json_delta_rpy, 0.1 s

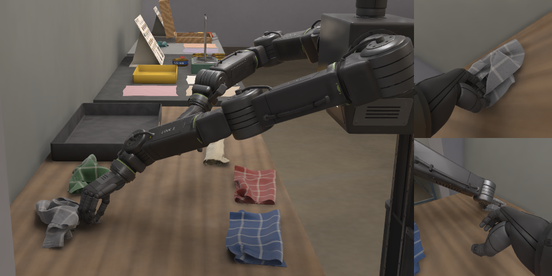R 437 -152 142, -17 47 -87, 94 34 0, 39, tips 12 14 105, 18 65 106, 3 65 106, -10 65 102, -23 67 92. L 664 -13 13, 15 9 -98, -84 -51 -18, 8, tips 13 -32 103, 18 -52 105, 3 -53 105, -10 -53 102, -23 -54 92. Base. Camera 445 1259 570, -4 -96 -27, -100 3 1

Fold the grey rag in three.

{"right": {"grip": 0.49}, "left": {"position": {"x": -0.6, "y": -0.4, "z": 0.5}, "grip": 0.13, "thumb": {"thumb_x": 0.9, "thumb_y": -7.8, "thumb_z": -1.4}, "index": {"index_x": 0.0, "index_y": 1.6, "index_z": -0.5}, "middle": {"middle_x": 0.0, "middle_y": 1.6, "middle_z": -0.5}, "ring": {"ring_x": 0.0, "ring_y": 2.5, "ring_z": 0.0}, "little": {"little_x": 0.0, "little_y": 2.5, "little_z": 0.0}}}
